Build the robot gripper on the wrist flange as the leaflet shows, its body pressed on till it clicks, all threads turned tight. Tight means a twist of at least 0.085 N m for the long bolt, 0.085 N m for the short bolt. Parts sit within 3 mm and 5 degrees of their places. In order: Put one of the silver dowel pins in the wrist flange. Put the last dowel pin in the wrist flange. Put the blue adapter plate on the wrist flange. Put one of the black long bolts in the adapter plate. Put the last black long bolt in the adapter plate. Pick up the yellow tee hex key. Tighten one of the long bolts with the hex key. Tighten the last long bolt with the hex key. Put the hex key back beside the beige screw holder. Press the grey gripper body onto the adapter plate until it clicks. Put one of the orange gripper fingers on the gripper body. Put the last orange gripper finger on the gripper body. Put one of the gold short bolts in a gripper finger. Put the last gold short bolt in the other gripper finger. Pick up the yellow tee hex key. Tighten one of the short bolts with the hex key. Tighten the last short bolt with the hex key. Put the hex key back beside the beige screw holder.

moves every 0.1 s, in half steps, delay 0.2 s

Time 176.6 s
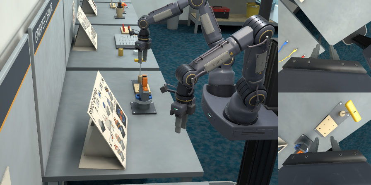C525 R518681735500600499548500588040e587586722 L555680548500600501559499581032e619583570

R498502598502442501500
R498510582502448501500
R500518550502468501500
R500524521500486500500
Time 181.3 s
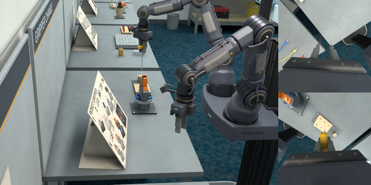C525 R518668736502600499420502560017e591586729 L555680548500600501559499581032e619583570

R508460401499416502500
R509462400499414502500
R509462400497416500500
R509460397498414499500
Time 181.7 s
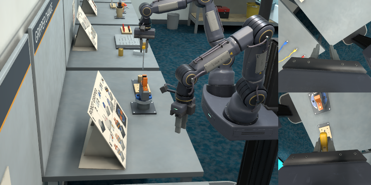C525 R519659714501600500400501499017e594584727 L555680548500600501559499581032e619583570

R507462399499414502500
R507462399499416502500
R509466400499416502500
R509486400499414502500
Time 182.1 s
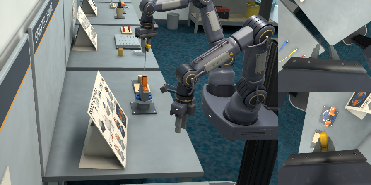C525 R521651692501600500421501439017e592584723 L555680548500600501559499581032e619583570

R507514409499422502500
R505548439500448500500
R503572469500474500500
R504566493499492502500
